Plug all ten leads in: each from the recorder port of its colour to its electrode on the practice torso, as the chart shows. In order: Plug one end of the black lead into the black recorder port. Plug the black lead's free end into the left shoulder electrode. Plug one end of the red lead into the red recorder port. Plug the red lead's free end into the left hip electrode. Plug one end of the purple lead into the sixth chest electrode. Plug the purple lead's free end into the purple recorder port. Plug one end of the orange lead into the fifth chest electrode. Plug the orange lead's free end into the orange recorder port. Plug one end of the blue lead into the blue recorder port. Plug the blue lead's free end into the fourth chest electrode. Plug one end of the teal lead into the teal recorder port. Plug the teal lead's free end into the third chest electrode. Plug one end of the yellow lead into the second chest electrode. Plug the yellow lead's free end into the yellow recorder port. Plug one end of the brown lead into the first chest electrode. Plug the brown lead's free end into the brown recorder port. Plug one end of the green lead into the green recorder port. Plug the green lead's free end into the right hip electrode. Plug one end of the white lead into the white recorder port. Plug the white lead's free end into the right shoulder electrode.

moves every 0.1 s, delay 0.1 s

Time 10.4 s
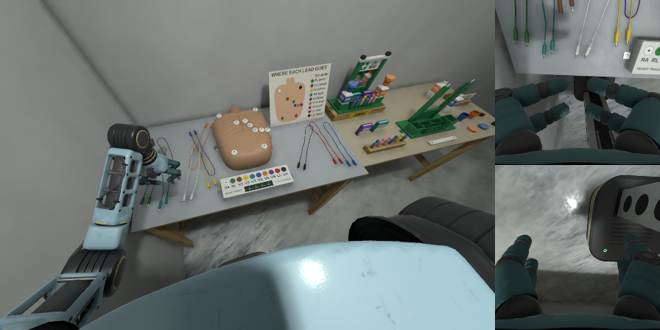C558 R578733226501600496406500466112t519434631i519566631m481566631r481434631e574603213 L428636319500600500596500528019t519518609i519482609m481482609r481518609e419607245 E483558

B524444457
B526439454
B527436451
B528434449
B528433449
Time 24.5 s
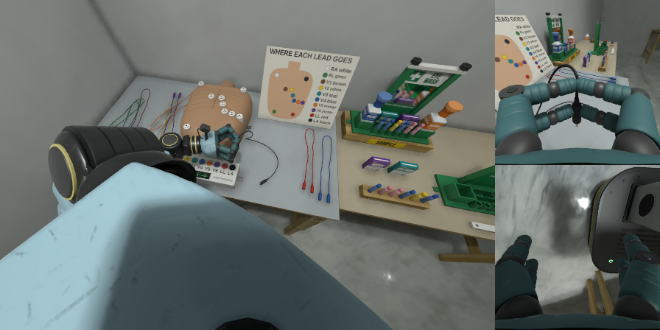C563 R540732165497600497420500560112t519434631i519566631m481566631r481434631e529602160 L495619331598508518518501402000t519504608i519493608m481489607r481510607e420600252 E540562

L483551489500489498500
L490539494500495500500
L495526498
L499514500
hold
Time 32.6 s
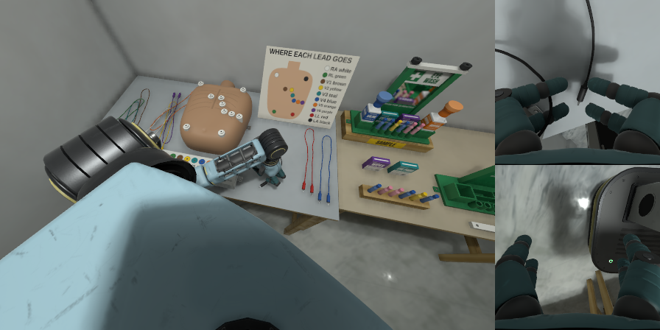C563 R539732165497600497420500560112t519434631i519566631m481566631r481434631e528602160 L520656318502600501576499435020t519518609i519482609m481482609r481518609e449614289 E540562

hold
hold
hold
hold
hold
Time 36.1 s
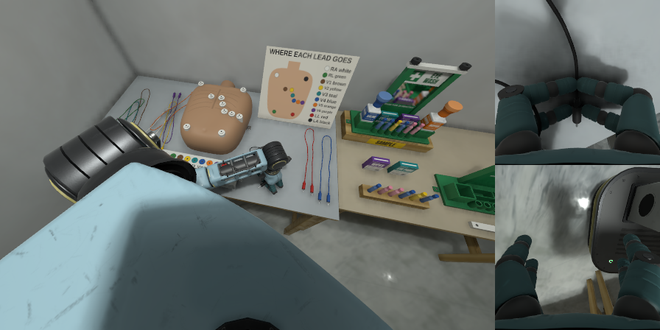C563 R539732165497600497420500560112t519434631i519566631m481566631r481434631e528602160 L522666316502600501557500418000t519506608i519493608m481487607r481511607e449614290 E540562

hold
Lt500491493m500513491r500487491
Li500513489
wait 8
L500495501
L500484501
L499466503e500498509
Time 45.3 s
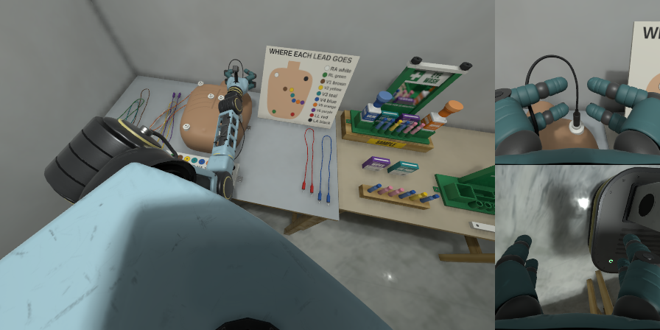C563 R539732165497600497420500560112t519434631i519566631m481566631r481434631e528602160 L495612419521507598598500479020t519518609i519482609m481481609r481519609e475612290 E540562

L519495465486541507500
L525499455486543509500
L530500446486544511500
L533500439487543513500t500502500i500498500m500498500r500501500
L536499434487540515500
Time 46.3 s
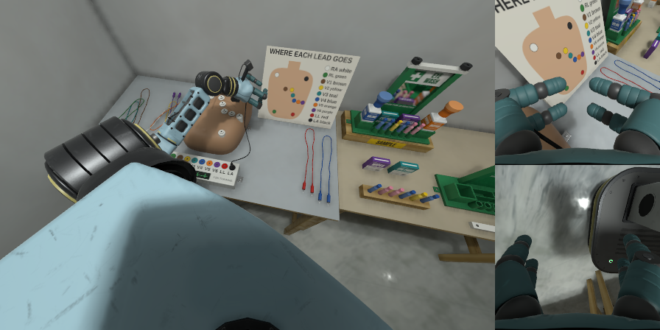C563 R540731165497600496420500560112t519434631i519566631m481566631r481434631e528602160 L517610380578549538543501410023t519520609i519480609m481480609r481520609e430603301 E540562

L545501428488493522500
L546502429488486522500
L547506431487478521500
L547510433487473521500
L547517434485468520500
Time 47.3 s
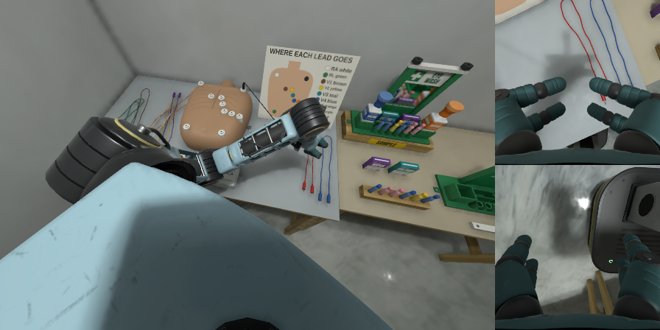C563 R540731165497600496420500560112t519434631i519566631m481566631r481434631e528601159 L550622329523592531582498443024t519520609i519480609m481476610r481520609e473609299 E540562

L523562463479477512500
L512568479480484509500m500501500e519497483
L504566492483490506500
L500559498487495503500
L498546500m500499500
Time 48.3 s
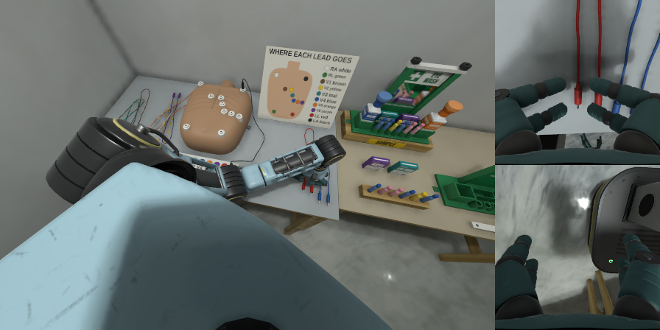C563 R539732165497600497420500560112t519434631i519566631m481566631r481434631e528602160 L559658315500600502596501471024t519520609i519480609m481480609r481520609e487608289 E540562

hold
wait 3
L498499500
hold
hold
hold
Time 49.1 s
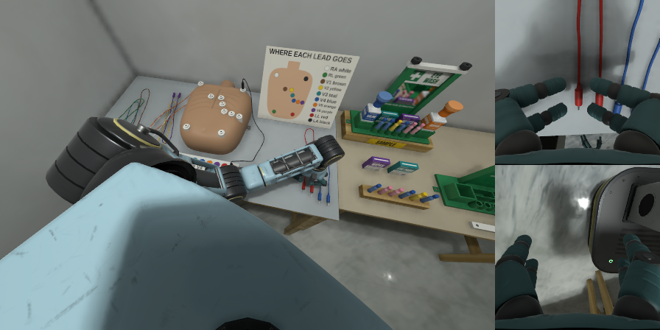C563 R539732165497600497420500560112t519434631i519566631m481566631r481434631e528602160 L559658315501600502596500471024t519520609i519480609m481480609r481520609e486608289 E540562

hold
L498504500500499500500t500501500i500498500m500499500r500501500
L498508500
L497514501499498500500
L498517501
L499516500
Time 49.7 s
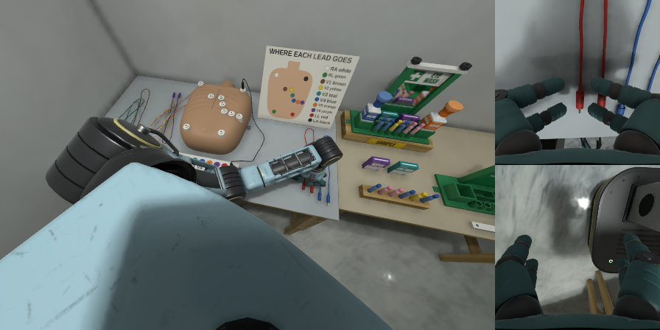C563 R539732165497600497420500560112t519434631i519566631m481566631r481434631e528602160 L558661316500600502596500472026t519521609i519479609m481479609r481521609e486608289 E540562

L501513499
L502509499
L503507499
L502507499
L501507500
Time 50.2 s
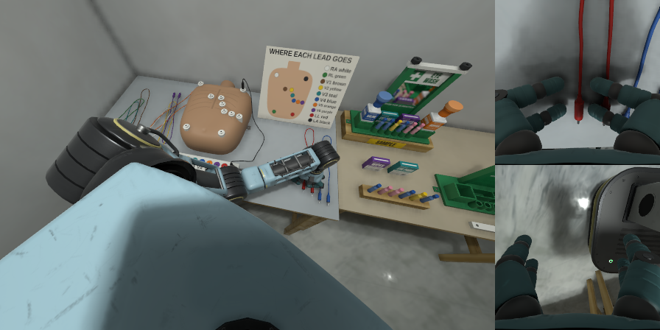C563 R539732165497600497420500560112t519434631i519566631m481566631r481434631e528602160 L559665315500600501596500473027t519521609i519478609m481479609r481521609e487608289 E540562

L500506500
Lr500502501
Lt500495500i500505500m500504501r500496501
L500505500
hold
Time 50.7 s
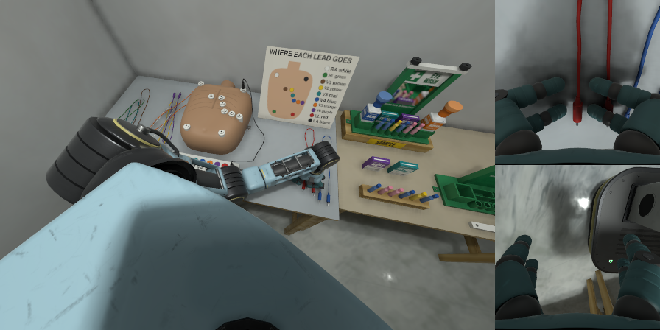C563 R540732165497600497420500560112t519434631i519566631m481566631r481434631e528602160 L559666316501600501596500473022t519519609i519480608m481480608r481519608e487608289 E540562

Lt500495500i500504500m500504501r500496501
Li500504500m500504501r500496501
Lt500496501i500504501r500496501
Lt500496501i500504501m500503501r500496501
Lt500496501i500504501m500503502r500496502
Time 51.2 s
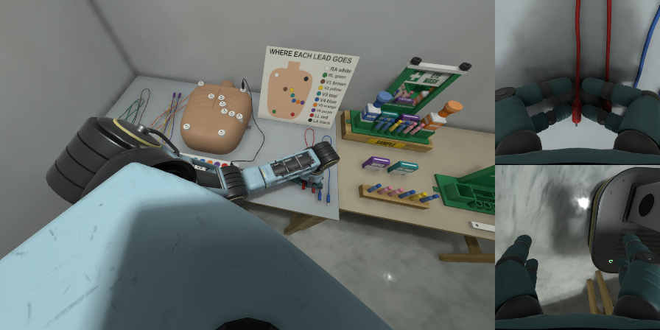C563 R539732165497600497420500560112t519434631i519566631m481566631r481434631e528602160 L560666316501600501596500472009t519512608i519487608m481486608r481512608e487608289 E540562

Lt500496501i500504501m500498502r500502502
Lt500496501i500504501m500498501r500502501
Lt500495500i500505500
Lt500495500
Lt500495500i500505500
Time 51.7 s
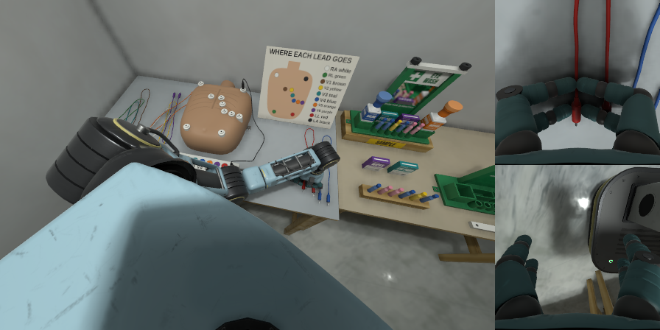C563 R539732165497600497420500560112t519434631i519566631m481566631r481434631e528602160 L560666316501600502596500473000t519506609i519491609m481486608r481512608e488608289 E540562

Lt500499499i500502499m500502500r500498500
Lt500495496i500509494m500509496r500492495
Lt500492492i500514488m500514490r500486490
Lt500490492i500516487m500515489r500485489
Li500514488
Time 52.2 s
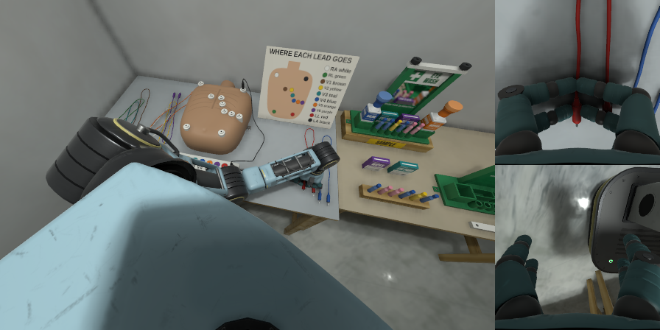C563 R539732165497600497420500560112t519434631i519566631m481566631r481434631e528602160 L559666315501600502596500473000t519504608i519493607m481488607r481510607e487608289 E540562

Lm500513491r500487490
hold
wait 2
L498496500
L498486500
L497469500502500499500
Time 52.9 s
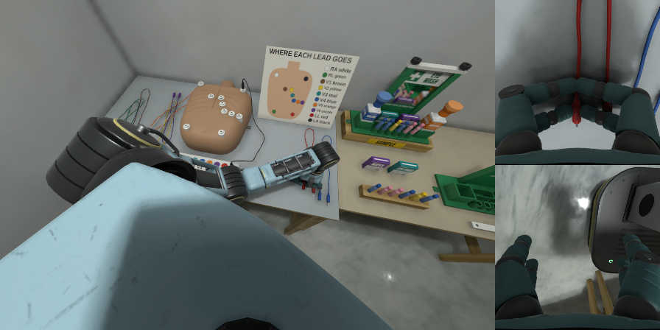C563 R539732165497600497420500560112t519434631i519566631m481566631r481434631e528602160 L559666315500600501596500473000t519504608i519494607m481488607r481510607e487608289 E540562

L495451501505501499500e493502503
L488438502510504497500e485505505
L480431505514509496500
L471431510517517494500
L465434515517525493500
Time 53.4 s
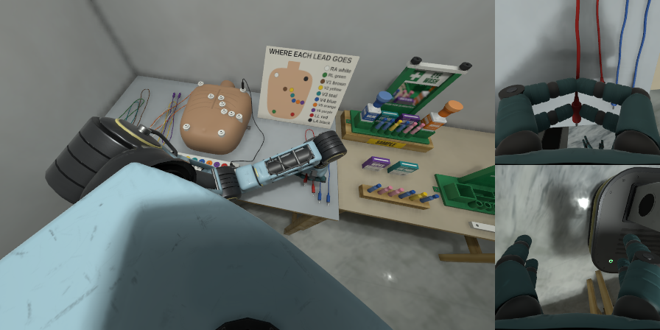C563 R539732165497600497420500560112t519434631i519566631m481566631r481434631e528602160 L556646317505599512595499468000t519504608i519493607m481488607r481510607e483610289 E540562

L462444519515533493500i500514489
L462454522513538493500e451499530
L464464524511541494500e447496531
L466472524509542493500e445492529
L468478524507543492500
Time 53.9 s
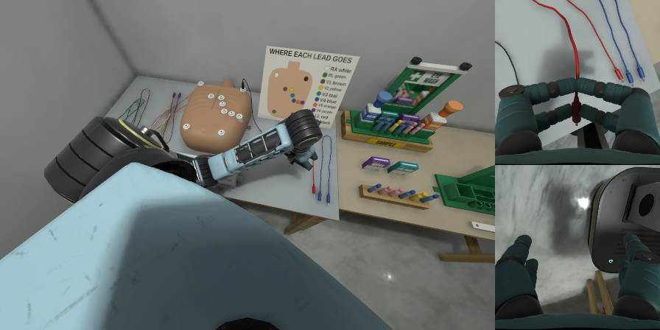C563 R539732165497600497420500560112t519434631i519566631m481566631r481434631e528602160 L543627324524594524571499430000t519504608i519494608m481488607r481509607e466611298 E540562

L468483523506543491500
L467488523506543489500
L466493521505542486500
L462496519504539482500
L459498517503536477500
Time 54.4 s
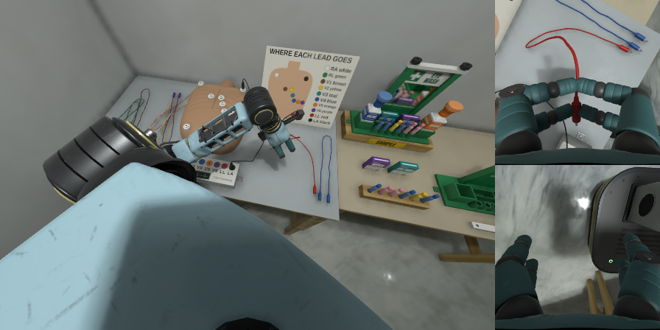C563 R539732165497600497420500560112t519434631i519566631m481566631r481434631e528602160 L531622333547588510522499402000t519504608i519494608m481488608r481509607e443607305 E540562

L455499512502528473500
L453499507502519469500m500514489
L451500500501506466500e459498425
L449501494500495464500e475502406
L448503489501485464500
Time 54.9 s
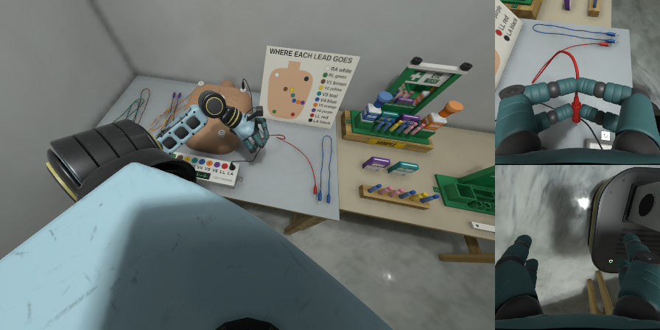C563 R540731165497600496420500560112t519434631i519566631m481566631r481434631e529602160 L515620335577563493491500400000t519504608i519494608m481488608r481509607e420601291 E540562

L448505485502479465500
L447508484503475466500
L445513483504474468500
L446524486505477473500
L449534490505482479500
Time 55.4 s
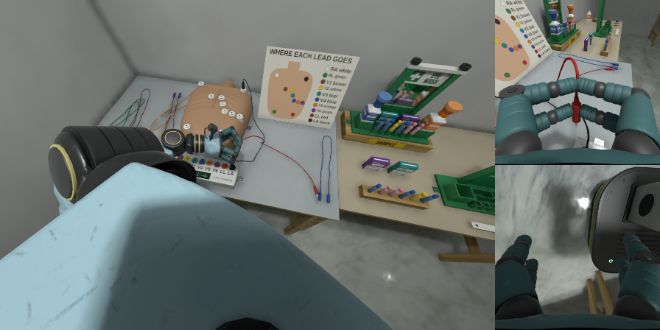C563 R540732165497600497420500560112t519434631i519566631m481566631r481434631e529602160 L495622331596522518518501402000t519504608i519494608m481488608r481509607e421601251 E540562

L460540494503489486500
L472539498
L485531499500498496500
L494521500
hold
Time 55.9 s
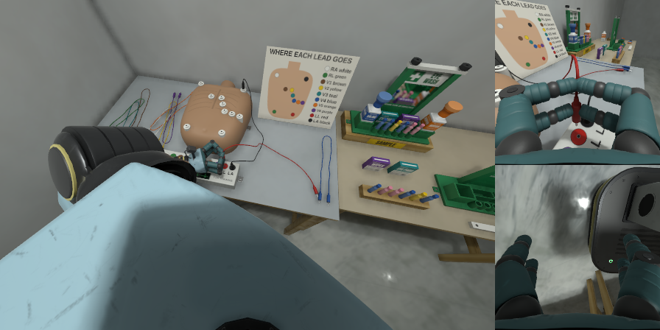C563 R540732165497600497420500560112t519434631i519566631m481566631r481434631e529602160 L482634329595506530530501405000t519504608i519494608m481488608r481509607e430602242 E540562

hold
hold
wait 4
L502501500
hold
hold
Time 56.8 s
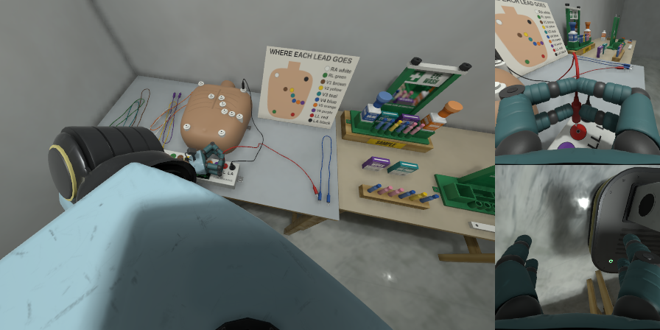C563 R540732165497600497420500560112t519434631i519566631m481566631r481434631e529602160 L482636329595506530530501405000t519504608i519494608m481488608r481509607e431602243 E540562

hold
hold
L501503500
L502506499
L502509499
L501510499
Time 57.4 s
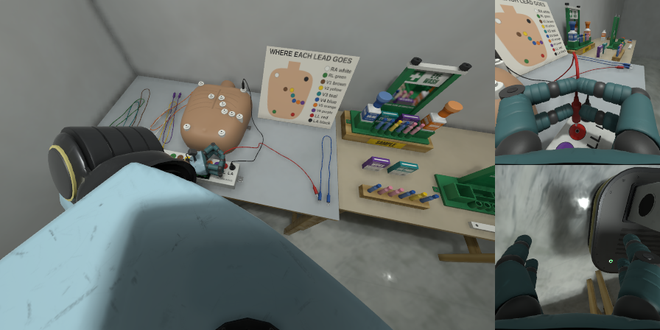C563 R540732165497600497420500560112t519434631i519566631m481566631r481434631e529602160 L482637329595506530530501405000t519504608i519494608m481488608r481509607e431603243 E540562

L501509500
L500508500
L500507500
L500506500
L501505501
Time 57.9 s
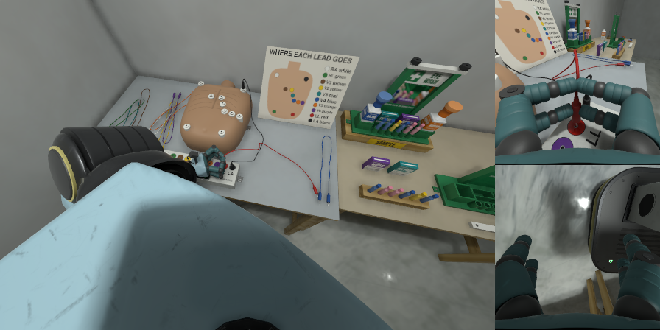C563 R540732165497600497420500560112t519434631i519566631m481566631r481434631e529602160 L482641329595506530530501405000t519504608i519494608m481488608r481509607e432604244 E540562

L501503501
hold
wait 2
L500501500
L499501500
L498501500
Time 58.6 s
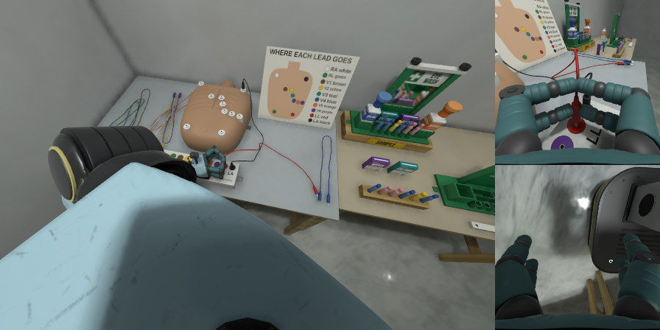C563 R540732165497600497420500560112t519434631i519566631m481566631r481434631e529602160 L482641329595506530530501405000t519504608i519494608m481488608r481509607e432604244 E540562

L498501500
L498501500
L498502500
L499503500
L499504500
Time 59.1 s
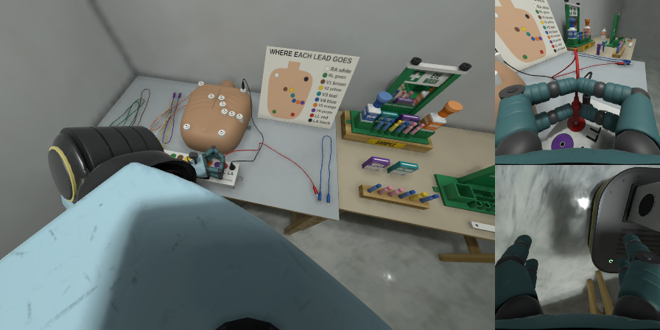C563 R540732165497600497420500560112t519434631i519566631m481566631r481434631e529602160 L482641329595506530530501405000t519504608i519494608m481488608r481509607e432604244 E540562

L500506500
L500507500
L500507501
L500508500
L500508500
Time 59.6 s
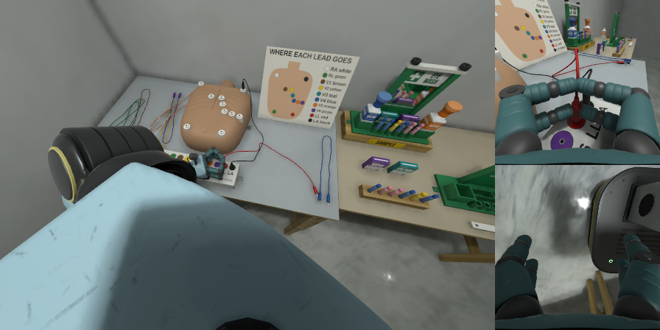C563 R540732165497600497420500560112t519434631i519566631m481566631r481434631e529602160 L481643329595506530530501405000t519504608i519494608m481488608r481509607e432604245 E540562

L500509501
L500508501
Lm500513490r500489491
Lr500488491
hold
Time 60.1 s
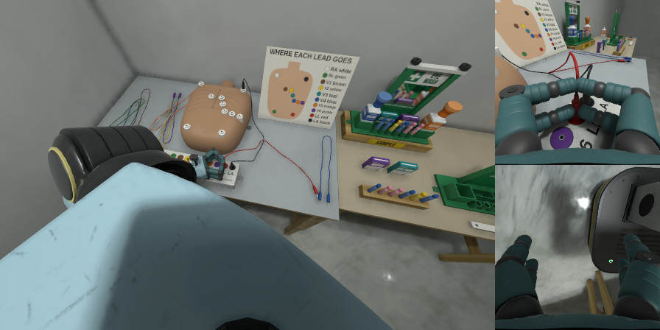C562 R540732166497600497420500560112t519434631i519566631m481566631r481434631e529602161 L481644329595506530530501405000t519504608i519494608m481489606r481508606e433605246 E540562

hold
hold
hold
L501501501
L501499501t500495495i500510492m500509494r500491494
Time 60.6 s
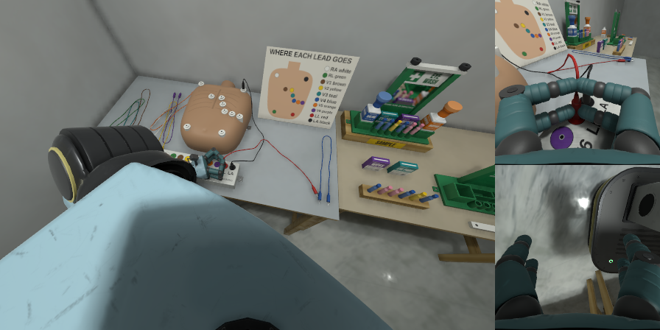C562 R540732166497600497420500560112t519434631i519566631m481566631r481434631e529602161 L481644329595506530530501405000t519504608i519494608m481489606r481508607e433605246 E540562

L501498501t500504499i500500498m500501499r500500499
L500498500t500512501i500490501m500494502r500508502
L494499498t500513502i500488502m500492503r500510503
L488499496t500513501i500489502m500491503r500510502
L484497495500504500500t500507501i500494501m500495502
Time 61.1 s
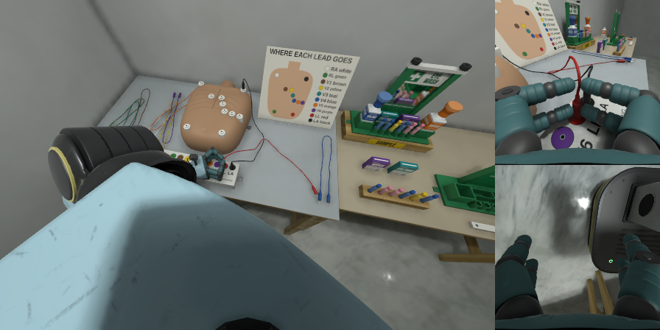C563 R540732165497600497420500560112t519434631i519566631m481566631r481434631e529602160 L481644328595506530530501405010t519513608i519487608m481486608r481513608e432604245 E540562

L485493496500510501500t500501500i500498500m500499500r500502500
L489489499500521504500
L494485502499532507500r500499500
L498484504499539511500
L500485505500543513500
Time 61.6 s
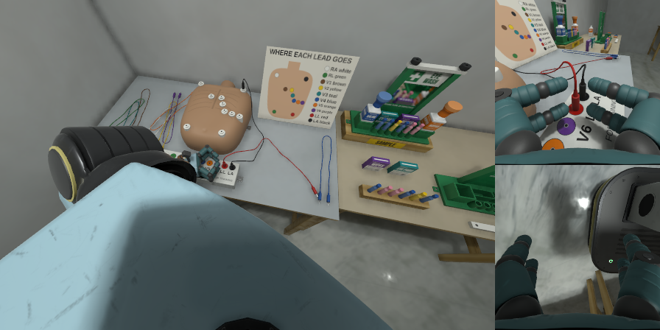C563 R540732165497600497420500560112t519434631i519566631m481566631r481434631e529602160 L476641327599509514514502401020t519518609i519482609m481482609r481519609e425603251 E540562

L501486505502544515500
L502487505504545516500
L502488504506544516500e484484575
L503488504508544515500e486476576
L504489503510544514500e490468576
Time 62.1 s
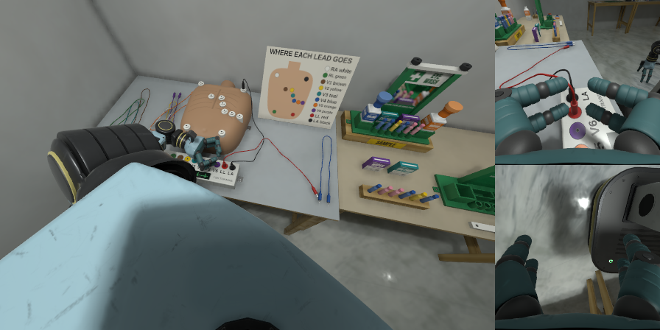C563 R540732165497600497420500560112t519434631i519566631m481566631r481434631e529602160 L476636327587527459457501410020t519518609i519482609m481482609r481518609e414599278 E540562

L507489502512544513500e494460577
L509491501514544512500e503460572
L513492500515543511500e512463567
L516492499517543509500e520469559
L519492499517542507500e527477551
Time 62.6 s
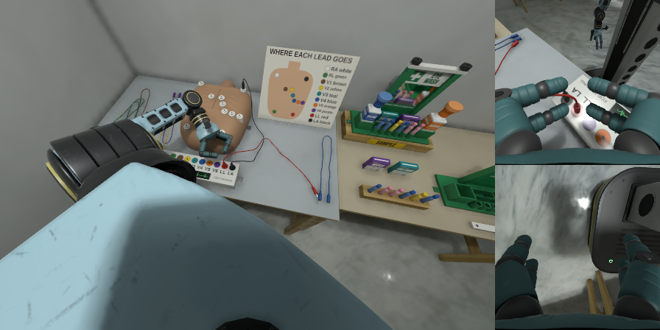C563 R540732165497600496420500560112t519434631i519566631m481566631r481434631e529602160 L478633326545548425414502450020t519518609i519482609m481482609r481518609e413587306 E540562

L522493499518542505500e533484543
L524494499518542503500e537490537
L528495499519542500500e540493532
L531495499518542498500e542493530
L534495499518543496500e544492528
